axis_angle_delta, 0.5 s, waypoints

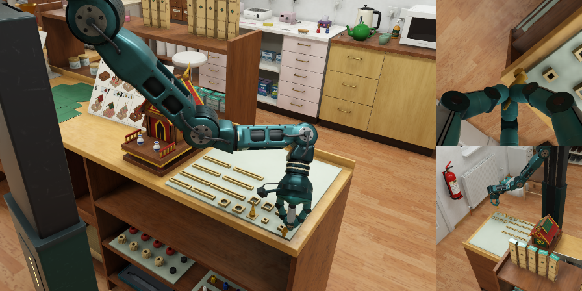R 401 -336 939, 0 -3 -100, 84 54 -1, 2, tips 0 -9 152, 8 4 152, -8 4 153. Base. Camera -273 -784 1627, 58 65 -50, 75 -66 2

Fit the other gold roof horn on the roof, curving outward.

position: -6.8 -5.4 0.7; rotation: -0.32 -0.06 -0.94 20.4; gripper: 0.0; thumb: 0.0 1.1 -0.6; index: -1.4 -0.8 -0.9; middle: 1.7 -1.0 -1.1
base: 0.0 0.0 0.0
